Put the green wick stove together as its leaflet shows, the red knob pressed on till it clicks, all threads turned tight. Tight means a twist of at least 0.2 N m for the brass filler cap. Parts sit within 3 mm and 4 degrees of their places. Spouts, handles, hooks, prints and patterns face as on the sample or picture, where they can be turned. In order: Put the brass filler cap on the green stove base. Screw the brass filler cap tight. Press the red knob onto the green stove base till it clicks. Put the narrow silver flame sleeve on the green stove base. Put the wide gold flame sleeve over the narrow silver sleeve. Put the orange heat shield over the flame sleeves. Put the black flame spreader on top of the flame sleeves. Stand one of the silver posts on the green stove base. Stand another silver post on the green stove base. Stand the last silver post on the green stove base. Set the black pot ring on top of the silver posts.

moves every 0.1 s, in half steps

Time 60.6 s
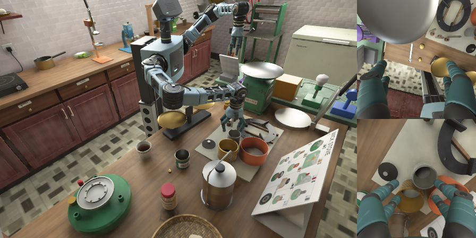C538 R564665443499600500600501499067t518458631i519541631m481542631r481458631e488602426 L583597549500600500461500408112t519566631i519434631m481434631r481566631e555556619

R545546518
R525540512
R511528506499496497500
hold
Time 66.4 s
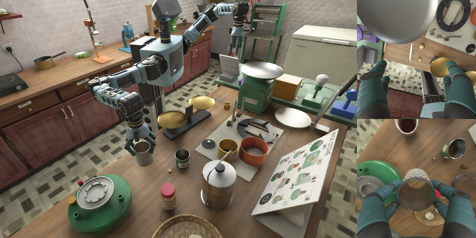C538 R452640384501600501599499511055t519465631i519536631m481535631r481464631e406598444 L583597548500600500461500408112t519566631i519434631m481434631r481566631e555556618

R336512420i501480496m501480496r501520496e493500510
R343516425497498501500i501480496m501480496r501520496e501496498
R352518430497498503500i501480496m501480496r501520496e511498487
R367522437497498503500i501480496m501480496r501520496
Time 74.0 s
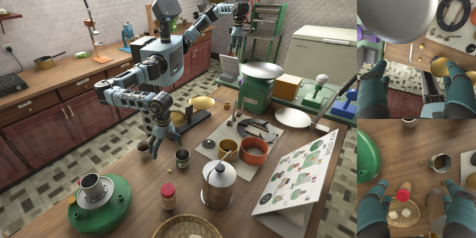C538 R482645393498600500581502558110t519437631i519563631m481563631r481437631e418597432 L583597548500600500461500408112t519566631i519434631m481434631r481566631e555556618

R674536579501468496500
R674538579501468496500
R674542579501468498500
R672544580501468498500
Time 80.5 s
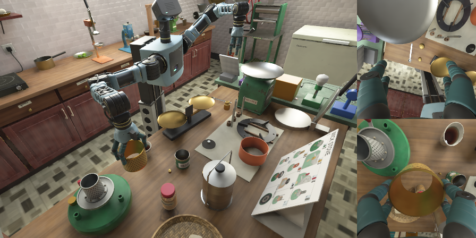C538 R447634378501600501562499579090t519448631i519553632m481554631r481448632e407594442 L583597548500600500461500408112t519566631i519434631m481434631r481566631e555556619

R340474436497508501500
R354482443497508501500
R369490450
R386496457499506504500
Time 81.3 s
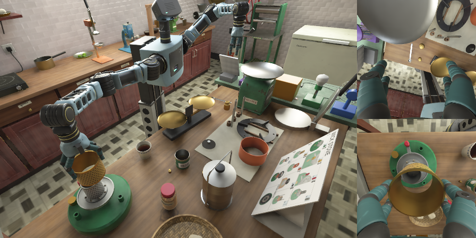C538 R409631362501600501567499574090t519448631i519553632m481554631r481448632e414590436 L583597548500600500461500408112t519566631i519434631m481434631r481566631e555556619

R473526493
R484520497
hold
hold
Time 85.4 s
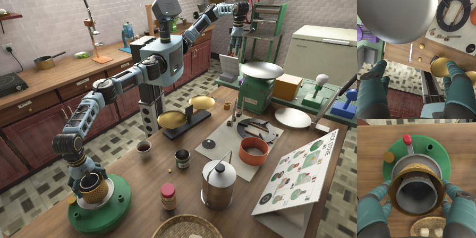C538 R405659360500600500567500574090t519448631i519554631m481554631r481448632e413598436 L583597549500600500461500408112t519566631i519434631m481434631r481566631e555556619

hold
Ri501480502m501480502r501520501
Rt500506502i501489502m501489502r501510502
R499500504t500486498i500510499m500510499r500490499
Rt500471491i500530490m500530490r500471491
Rt500464484i500537483m500536483r500465485
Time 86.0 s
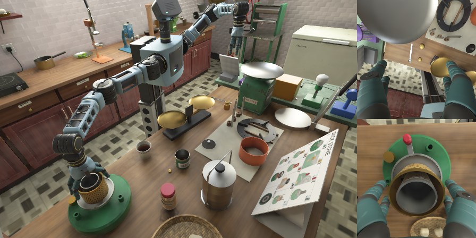C538 R405659360500600500567500574112t519434629i519564630m481564630r481437631e413599436 L583597549500600500461500408112t519566631i519434631m481434631r481566631e555556619

Rt500473485r500468482
Rt500486490i500517487m500517487
Rt500494495
Rm500505496
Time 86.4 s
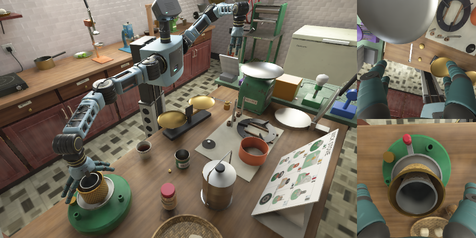C538 R405659360500600500567500574112t519407614i519592615m481591616r481407614e413599436 L583597548500600500461500408112t519566631i519434631m481434631r481566631e555556619

R499496502t500505503i500494504m500495503r500506504
R501484503r500506504
R508470507t500504503r500506504
R533454523499500497500r500501501
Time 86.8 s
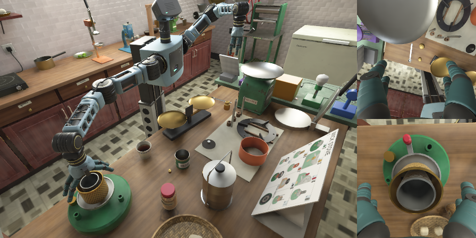C538 R405656360500600500567500574112t519411617i519586619m481586619r481413618e413598436 L583597548500600500461500408112t519566631i519434631m481434631r481566631e555556619

R562442541497502497500t500504503i500494504m500494504r500506504
R598440561496502494500t500503501i500499500m500501499r500501500
R629446577494502494500t500502502i500494504m500495504r500506504
R650458588494502492500t500500499i500502499m500503499r500498499e456504551
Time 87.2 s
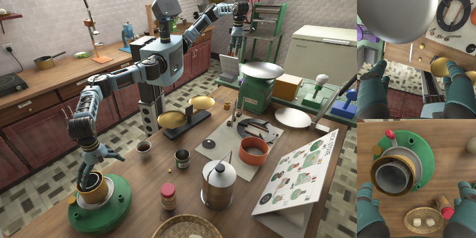C538 R420648368502600497568501573112t519414619i519582621m481583621r481417621e405596444 L583597549500600500461500408112t519566631i519434631m481434631r481566631e555556619

R662468592494502492500
R668478592495502490500i500504498m500503498
R669484590495502490500
R671490588495502490500t500498499i500501499m500500499
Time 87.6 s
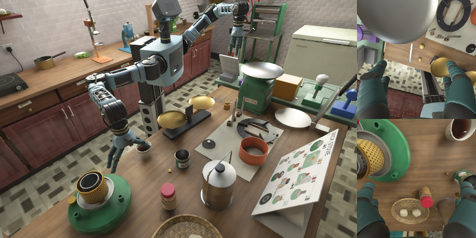C538 R446645381505600493569502572112t519416620i519586619m481586619r481414619e401597449 L583597548500600500461500408112t519566631i519434631m481434631r481566631e555556618

R674496585497502491500e517504474
R675500583497502491500e530504459
R678502580495502490500e543504444
R679504578495502490500e557502434
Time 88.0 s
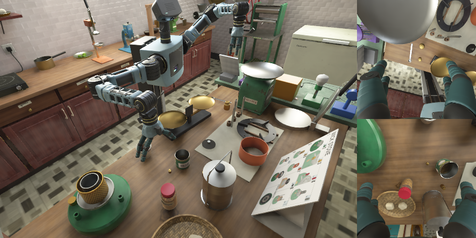C538 R473645393508599490570501571112t519414619i519586619m481585619r481414619e405597444 L583597548500600500461500408112t519566631i519434631m481434631r481566631e555556618

R680506574495502490500e574500425
R679510572495500490500e591500420
R680512568495500490500
R681514564493502489500
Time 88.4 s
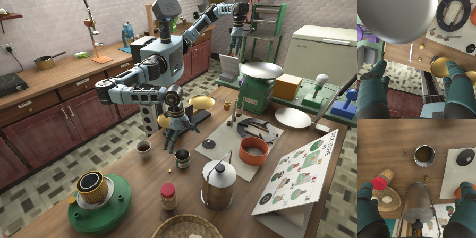C538 R497646402512598487571501571112t519414619i519586619m481585619r481414619e418597432 L583597548500600500461500408112t519566631i519434631m481434631r481566631e555556618

R684518563493502489500
R684520561493502489500
R685522559494502492500
R684526555494502492500
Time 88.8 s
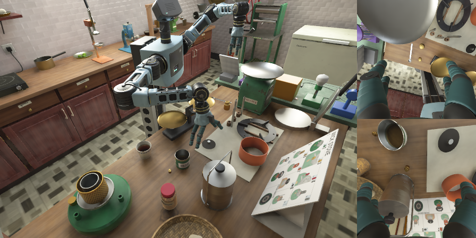C538 R529650411515597483572501569112t519414619i519586619m481585619r481414619e440597422 L583597548500600500461500408112t519566631i519434631m481434631r481566631e555556618

R685528551492502491500e678508481
R686534549493502489500e676508500
R683536546493502489500
R676542541492502491500
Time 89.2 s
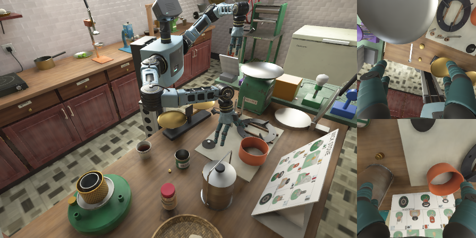C538 R557655418519596480573500568112t519414619i519586619m481585619r481414619e467599420 L583597549500600500461500408112t519566631i519434631m481434631r481566631e555556619

R667544537492500491500
R649550533492500491500
R628552526492500491500
R603554520
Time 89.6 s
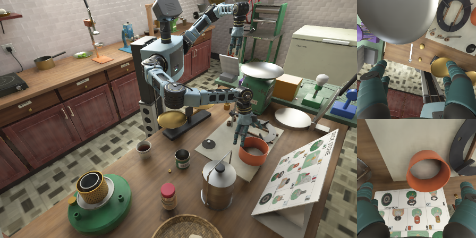C538 R580663422521595477573500568112t519414619i519586619m481585619r481414619e490602427 L583597549500600500461500408112t519566631i519434631m481434631r481566631e555556619

R577556514
R551552510
R529546507497500497500
R513530504
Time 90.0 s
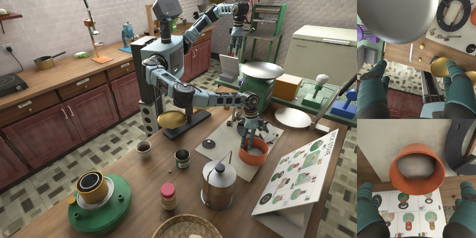C538 R588670423523594476573500568112t519414619i519586619m481585619r481414619e500606434 L583597549500600500461500408112t519566631i519434631m481434631r481566631e555556619

hold
R499506502
hold
hold
hold
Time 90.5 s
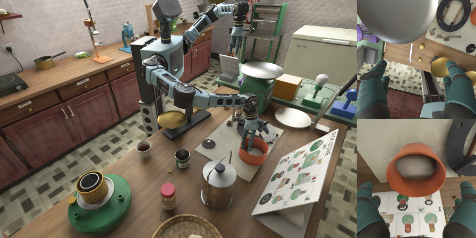C538 R589672424523594475574500568112t519414619i519586619m481585619r481414619e500607435 L583597549500600500461500408112t519566631i519434631m481434631r481566631e555556619

hold
hold
R496498499
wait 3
R497504501
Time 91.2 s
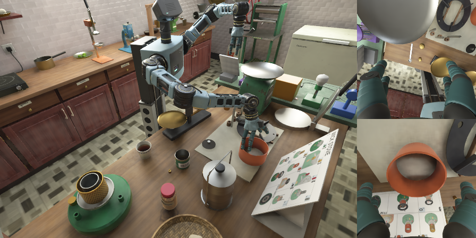C538 R589672423523594475573500568112t519414619i519586619m481585619r481414619e500607434 L583597549500600500461500408112t519566631i519434631m481434631r481566631e555556619

R497512501
R497526501500502500500
R497538501e507510511
R496546501
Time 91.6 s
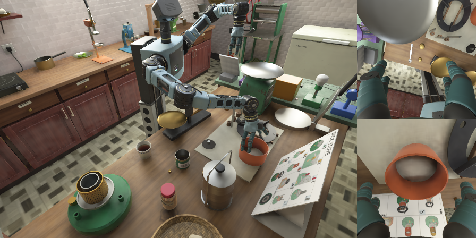C538 R589674423523594475574500568112t519414619i519586619m481585619r481414619e501609435 L583597549500600500461500408112t519566631i519434631m481434631r481566631e555556619

R497546501
R496540501
R497528501t500505503i500495503m500495503r500504501
R497518501
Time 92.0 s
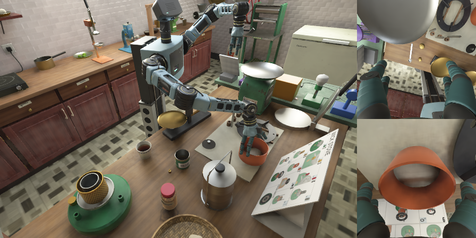C538 R589682423523594475574500567112t519415620i519585619m481585620r481415620e501611436 L583597549500600500461500408112t519566631i519434631m481434631r481566631e555556619

R497510501t500505503i500495503m500495503r500504502
Rt500504503i500496503m500495503r500506504
Rt500504503i500496503m500496503r500506504
R497500501500498500500t500506504i500500499m500495504
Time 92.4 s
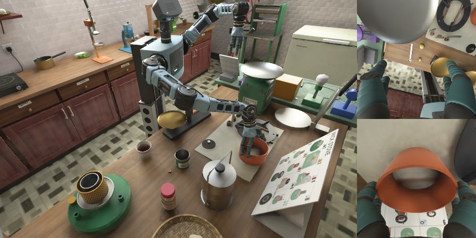C538 R589683423523594475574500567112t519420623i519581622m481579623r481420623e502611437 L583597549500600500461500408112t519566631i519434631m481434631r481566631e555556619

Rt500501500i500502498m500495503r500504503
Rm500499500r500504503
Rt500502501i500499500m500497501r500499500
Rt500508504i500491505m500489505r500507503
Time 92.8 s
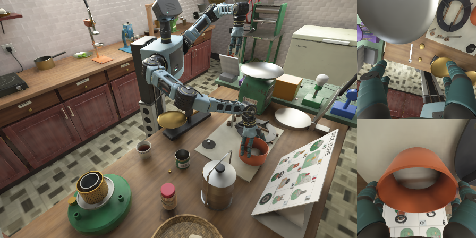C538 R589683423523594475573500568112t519422624i519581621m481578624r481423625e502611437 L583597549500600500461500408112t519566631i519434631m481434631r481566631e555556619

Rt500514507i500483509m500479509r500517507
Rt500518507i500477510m500472510r500524508
Ri500479508
R498500499i500480508m500473509
R498490499
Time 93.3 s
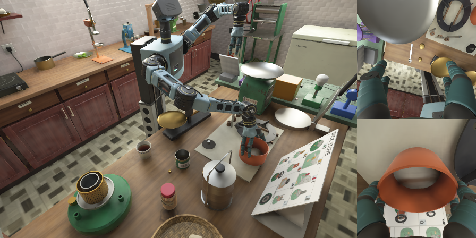C538 R589683423523594475573500568112t519426626i519578623m481577625r481426626e502611437 L583597549500600500461500408112t519566631i519434631m481434631r481566631e555556619

R492474499
R474450496
R447426494m500472509
R409414488500498500500
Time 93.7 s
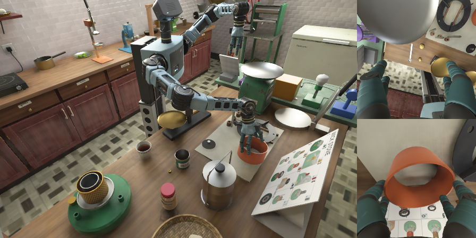C538 R585676423524594475573500568112t519438630i519569628m481554633r481439631e498609433 L583597549500600500461500408112t519566631i519434631m481434631r481566631e555556619

R380408483t500515504i500474509m500479503r500523505
R356414479t500521503i500471507m500477500r500526502e362454433
R346420476t500503499i500495500m500506497r500498498
R380444483t500499498i500502498m500509497r500493497
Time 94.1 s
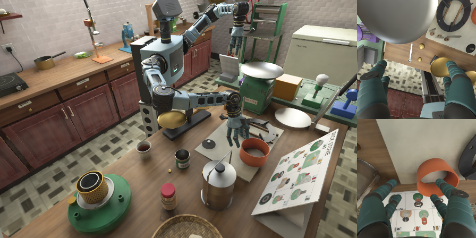C538 R564663419525594475573499569081t519451632i519548634m481542633r481455633e478602422 L583597549500600500461500408112t519566631i519434631m481434631r481566631e555556619

Rt500498498i500507497m500506497r500493497
Rt500503499i500501498m500500498
Rt500504500i500498499m500497499r500503499
Rt500505500i500496500m500496500r500504500
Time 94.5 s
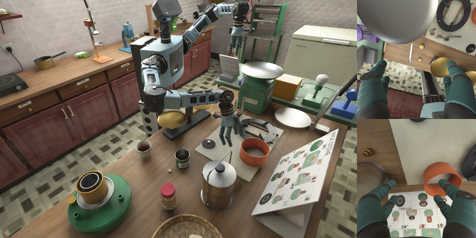C538 R558660418524594475573500569083t519452631i519551631m481545631r481452631e469600420 L583597549500600500461500408112t519566631i519434631m481434631r481566631e555556619

Rt500505500i500495500m500495500r500505500
Rt500505500i500495500m500495500r500505500
Rt500505500i500495500m500495500r500505500
Rt500505500i500495500m500495500r500505500
